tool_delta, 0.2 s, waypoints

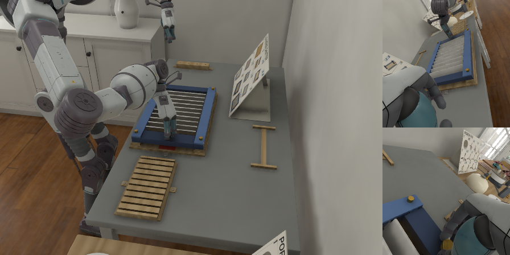R -87 861 1147, 1 100 1, 25 1 -97, 17, tips 21 39 153, 30 75 155, 6 77 154. L -121 745 1804, 1 100 0, -31 0 95, 11, tips 24 -36 133, 26 -81 135, 9 -54 92. Base. Camera 1736, 0 59 81, 100 0 0

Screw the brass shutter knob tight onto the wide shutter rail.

R499500500499498513485t502517495i499489496m501495498 L501500499500500500501t500500501i500499500m500500500 B500500500
